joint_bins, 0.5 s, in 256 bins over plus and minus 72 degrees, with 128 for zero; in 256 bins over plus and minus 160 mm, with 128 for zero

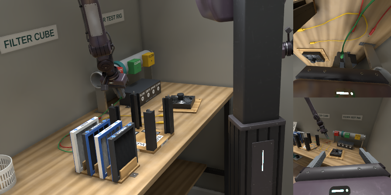R joints 12 79 -79 101 25 54 -145, 324 -209 1045, 33 94 -7, 93 -32 17, 110. L joints -27 94 -40 102 4 6 63, 322 428 921, 42 -28 -86, 55 83 0, 11. Torso joints 930. Base. Camera -1189 544 1425, 93 -14 -33, -18 -98 -8

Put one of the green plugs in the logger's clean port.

128 128 128 128 128 128 128 255 153 83 140 142 99 59 151 0 128 128 128 128
